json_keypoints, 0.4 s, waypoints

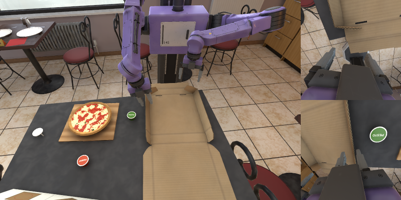R 549 -169 914, -2 26 -97, 9 -96 -26, 34. L 348 67 902, 9 -2 -100, -27 -96 0, 94. Base. Camera 1059 -121 1455, -69 -4 -72, -3 100 -3
{"right": {"points": [551.9, -200.4, 1029.7, 546.8, -143.4, 920.8, 551.8, -195.5, 906.8]}, "left": {"points": [336.7, 69.3, 1021.8, 332.2, 11.8, 902.1, 363.1, 121.6, 902.5]}, "base": [0.0, 0.0, 0.000]}

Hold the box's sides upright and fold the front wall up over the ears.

{"right": {"points": [553.4, -198.6, 994.9, 549.2, -138.1, 887.9, 552.3, -189.9, 872.2]}, "left": {"points": [298.8, 60.8, 983.9, 312.0, 4.1, 864.5, 310.7, 118.0, 864.6]}}
